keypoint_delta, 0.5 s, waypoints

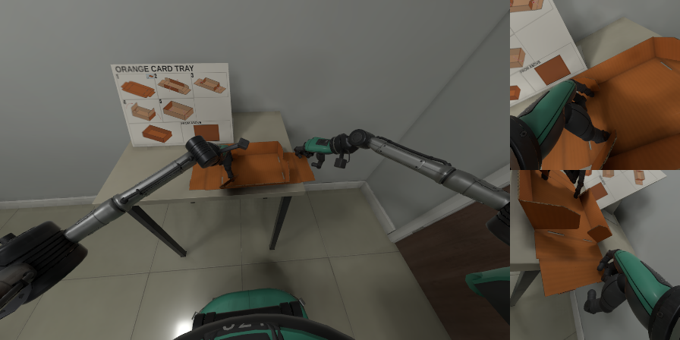R 210 495 467, -8 99 15, -82 -15 56, 27, tips 16 18 107, 16 76 107, 6 43 74, -10 41 66, -22 39 59. L -81 475 415, 23 97 3, 14 0 -99, 57, tips 14 2 124, 15 -95 126, 7 -45 64, -10 -42 58, -22 -41 52. Camera 491, 1 76 65, 100 -1 0

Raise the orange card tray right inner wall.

R498501494483502510477491514t500500500i500500500m500500500r500500499l500500500 L500509500498500513502501483t501491501i501506501m500500501r500500500l501501501
